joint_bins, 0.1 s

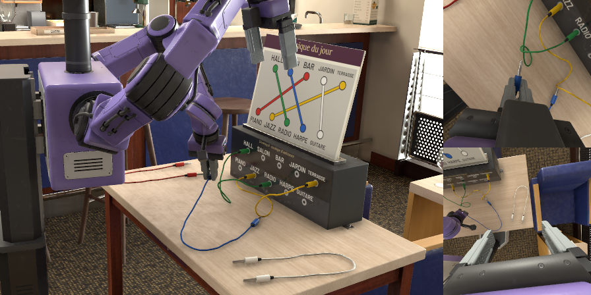R joints 161 65 67 95 49 157 -51, 397 -367 481, 25 3 -97, 25 -97 4, 94. L joints 122 -1 63 105 80 90 -58, 391 -19 111, 21 28 -94, 81 -59 0, 12. Torso joints 732. Base. Camera -89 -1396 644, 33 90 -30, 94 -34 3

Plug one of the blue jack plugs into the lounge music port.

128 128 128 128 128 128 128 255 128 141 122 129 124 115 96 0 128 128 128 128
